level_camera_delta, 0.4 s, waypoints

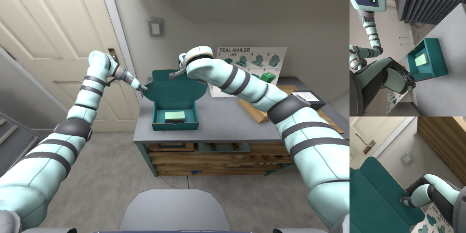R 30 275 484, -8 89 45, -15 -45 88, 0, tips 13 30 104, 17 42 106, 4 41 105. L -151 372 476, 44 76 47, -74 0 67, 5, tips 12 -28 103, 17 -40 103, 3 -50 106. Base. Head 0 46. Camera 546, 0 78 63, 100 0 0

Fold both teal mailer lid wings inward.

R500511480549500508500t501513496i499490496m499497499 L501500501500499500495t502489497i500504499m500506497 B500500500 E500500
